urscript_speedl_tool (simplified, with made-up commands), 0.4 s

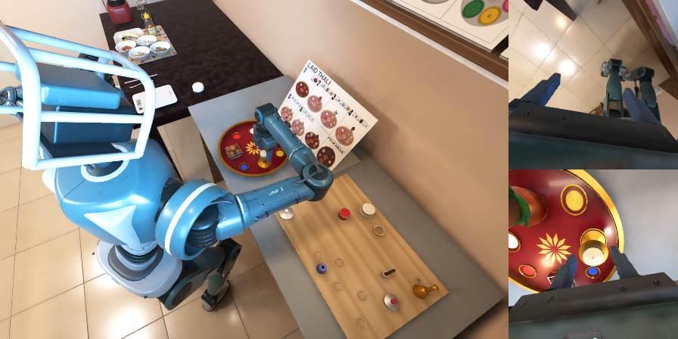R 31 768 613, 0 100 0, 45 0 -89, 60. L -498 610 669, 0 100 0, 85 0 -52, 110. Base. Camera 848, -1 82 57, 100 1 0

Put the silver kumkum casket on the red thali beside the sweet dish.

right: speedl(in_tool([0.039, 0.100, -0.074, 0.00, 0.00, 0.00]), a=5)
right: rq_move(115)
left: speedl(in_tool([0.000, 0.000, 0.000, 0.00, 0.00, 0.00]), a=5)
left: rq_move(0)
set_base([0.000, 0.000, 0.000])
